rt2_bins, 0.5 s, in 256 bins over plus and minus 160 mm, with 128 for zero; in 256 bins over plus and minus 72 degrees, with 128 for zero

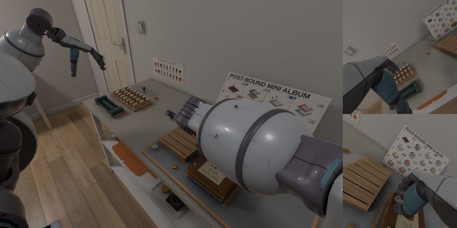R 674 -107 881, 1 -1 -100, 100 3 1, 32, tips 21 32 153, 34 84 154, 9 85 154. L 490 526 1084, 0 0 -100, -100 0 0, 119, tips 21 14 152, 30 -130 154, 6 -130 154. Base. Camera 279 -374 1353, 53 65 -55, 76 -65 -3

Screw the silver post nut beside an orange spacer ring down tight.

0 129 127 128 128 127 194 185 128 128 128 128 128 128 128 128 128 128 128 128 128 128 128 0 128 128 128 128 128 128 128 128 128 128 128 128
